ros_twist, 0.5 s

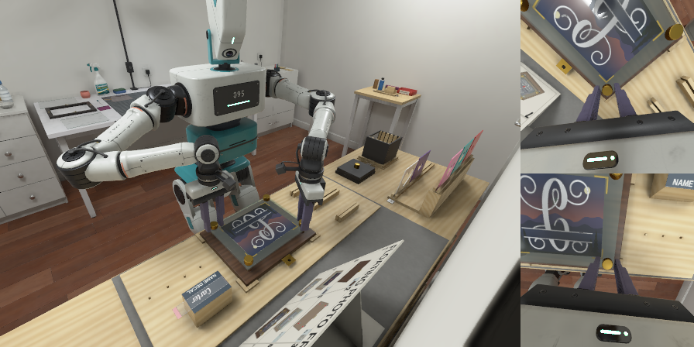R 347 -261 66, 0 0 -100, -8 -100 0, 34. L 522 -44 68, 0 1 -100, -81 58 0, 34. Base. Camera 864 -564 626, -61 58 -53, 68 74 3

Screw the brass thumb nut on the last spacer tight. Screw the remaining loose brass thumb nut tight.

right_twist: {linear: {x: 0.001, y: -0.001, z: 0.000}, angular: {x: 0.00, y: 0.00, z: 2.11}}
right_gripper: {position: 0.034}
left_twist: {linear: {x: 0.000, y: 0.000, z: 0.000}, angular: {x: -0.01, y: -0.01, z: 2.10}}
left_gripper: {position: 0.034}
cmd_vel: {linear: {x: 0.000, y: 0.000}, angular: {z: 0.000}}
